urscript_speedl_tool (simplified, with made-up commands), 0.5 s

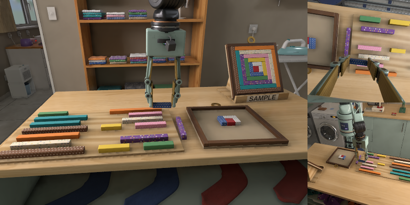R 30 280 668, -2 100 1, -100 -2 -6, 68. Base. Camera 371, 0 40 92, 100 0 0

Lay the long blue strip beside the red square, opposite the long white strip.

speedl(in_tool([0.088, -0.260, 0.004, 0.00, 0.00, 0.00]), a=5)
rq_move(167)
set_base([0.000, 0.000, 0.000])
